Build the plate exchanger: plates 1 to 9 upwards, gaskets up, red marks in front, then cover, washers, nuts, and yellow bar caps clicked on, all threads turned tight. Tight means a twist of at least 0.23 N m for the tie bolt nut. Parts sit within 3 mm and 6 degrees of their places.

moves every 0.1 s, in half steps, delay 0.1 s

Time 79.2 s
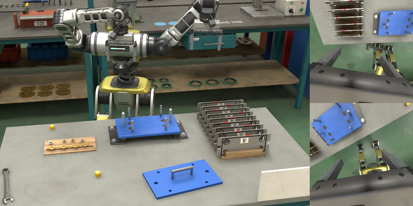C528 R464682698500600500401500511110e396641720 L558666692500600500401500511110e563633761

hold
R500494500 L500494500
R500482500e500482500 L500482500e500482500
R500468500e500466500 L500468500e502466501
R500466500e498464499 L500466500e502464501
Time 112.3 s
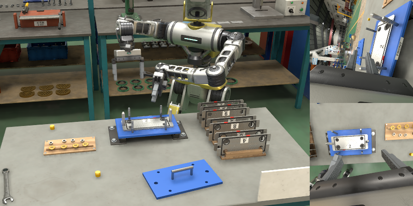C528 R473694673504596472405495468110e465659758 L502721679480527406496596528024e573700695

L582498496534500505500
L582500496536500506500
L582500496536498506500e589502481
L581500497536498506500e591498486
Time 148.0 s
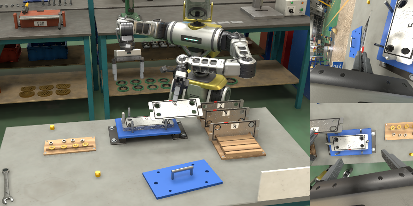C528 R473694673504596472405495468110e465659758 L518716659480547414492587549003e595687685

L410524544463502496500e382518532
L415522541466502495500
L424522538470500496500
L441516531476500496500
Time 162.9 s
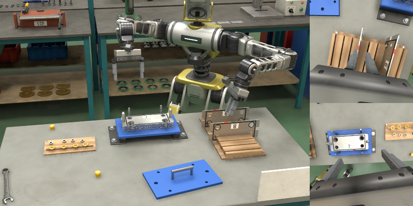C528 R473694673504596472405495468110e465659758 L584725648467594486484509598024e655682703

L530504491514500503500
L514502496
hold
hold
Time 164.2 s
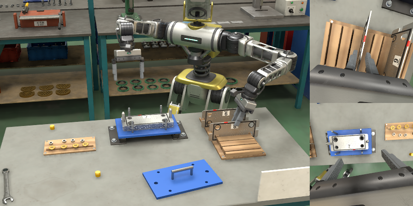C528 R473694673504596472405495468110e465659758 L589736646466594494484500599024e656684703

L500500500500500500476
hold
hold
hold
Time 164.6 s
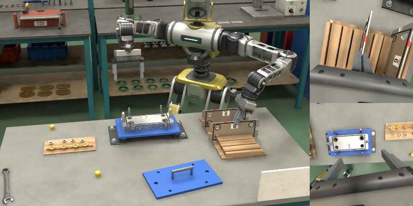C528 R473694673504596472405495468110e465659758 L589736646466594494484500599003e656684703

hold
L500494500
L500486500
L498468499e501486498
L497450501
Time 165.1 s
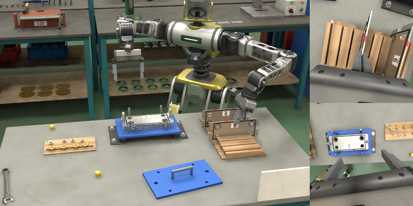C528 R473694673504596472405495468110e465659758 L589734646466594495484500599003e656684703

L500426500
L497414501498500499500
L486414504494500498500
L470428507488500498500
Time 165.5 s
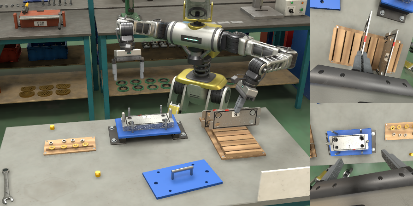C528 R473694673504596472405495468110e465659758 L588716647467594493484502599003e655680702

L450450511480500497500
L434470516474500496500
L420484518468500496500
L413492520463502496500e471490480
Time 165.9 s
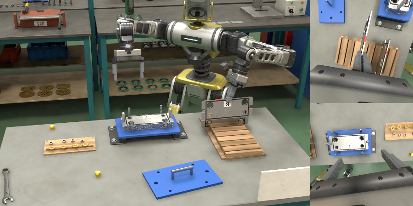C528 R473694673504596472405495468110e465659758 L577709649470593478484517597003e652678700

L410496523464502494500
L410494523464500494500
L410496523464500494500
L411498521463500496500
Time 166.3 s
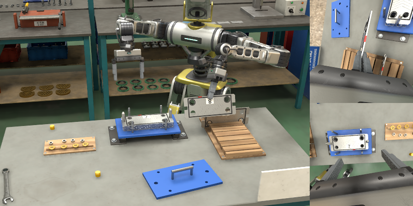C528 R473694673504596472405495469110e465659758 L558708653474585454486544589003e644677694

L413504522463500496500
L412510523464500494500
L410518523462500494500e399500473
L410522523462502494500
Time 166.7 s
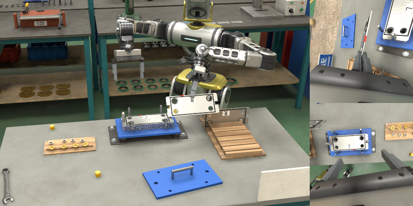C528 R473694673504596472405495468110e465659758 L539710658477570433488566574003e626677687

L412524523462502494500
L411526525464500494500
L410526525463500496500
L411526525462500494500
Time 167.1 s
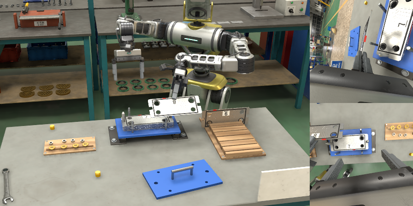C528 R473694673504596472405495468110e465659758 L518716664480548415492586550003e596681685

L411526525462500494500e385522529
L411524525464502494500e388518539
L420522526468502496500
L432520522472500495500
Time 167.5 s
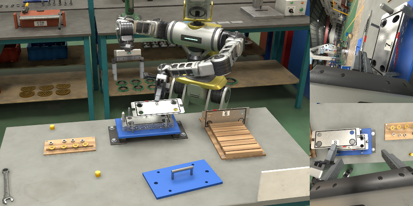C528 R473695673504596473405495469110e464659758 L501721668481527406496596528003e577684690

L453512514480500497500
L472508509488502498500
L486504504494500500500
L495502503498500499500
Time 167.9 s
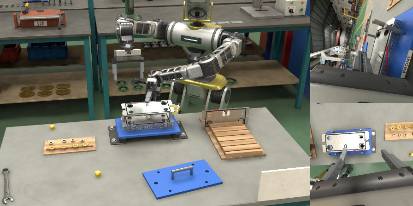C528 R473694673504596472405495468110e465659758 L492723671481515403497599516003e564689697

hold
hold
L501504498498500499500
L501508498
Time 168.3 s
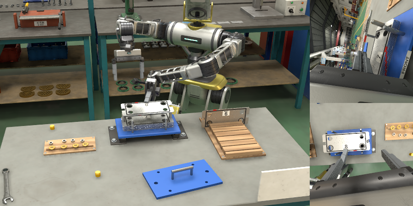C528 R473694673504596472405495468110e465659758 L492724671481515403498599515003e564689698

L502516501
L502522501
L500528500
L500532500
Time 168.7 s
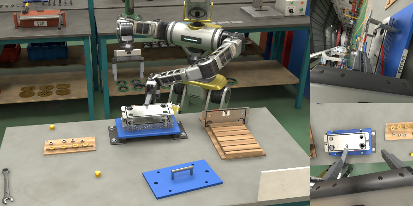C528 R473694673504596472405495468110e465659758 L492728671481514403498599515003e563692699

L502536501
L501530498
L501522498
L501512498500500500510
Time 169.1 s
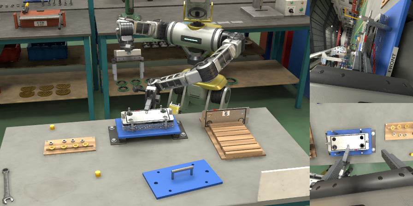C528 R473694673504596472405495469110e465659758 L492735671481514403498599515003e563696700

L501504498500500500506
hold
hold
L500500500
